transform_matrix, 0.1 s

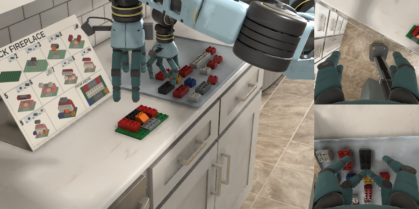R 428 -359 972, 0 0 -100, 89 -46 0, 69, tips 19 -42 131, 19 43 131, -19 5 130, -19 -4 130. L 453 290 1274, 0 0 -100, 0 -100 0, 112, tips 19 66 131, 19 -66 131, -19 -66 131, -19 66 131. Base. Camera 315 1206 1726, 8 -87 -48, -100 -8 -1
right matrix: 0.456 0.890 -0.004 0.428 0.890 -0.456 0.003 -0.359 0.001 -0.005 -1.000 0.972; gripper: 0.069; thumb: 0.019 -0.042 0.131; index: 0.019 0.043 0.131; middle: -0.019 0.005 0.130; ring: -0.019 -0.004 0.130
left matrix: 1.000 0.002 -0.002 0.453 0.002 -1.000 -0.001 0.290 -0.002 0.001 -1.000 1.274; gripper: 0.112; thumb: 0.019 0.066 0.131; index: 0.019 -0.066 0.131; middle: -0.019 -0.066 0.131; ring: -0.019 0.066 0.131
base: 0.000 0.000 0.000

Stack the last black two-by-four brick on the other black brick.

right matrix: 0.457 0.890 -0.001 0.428 0.890 -0.457 0.001 -0.358 0.001 -0.002 -1.000 0.967; gripper: 0.070; middle: -0.019 -0.031 0.102; ring: -0.019 0.031 0.102
left matrix: 1.000 0.002 -0.003 0.453 0.002 -1.000 -0.001 0.290 -0.003 0.001 -1.000 1.274
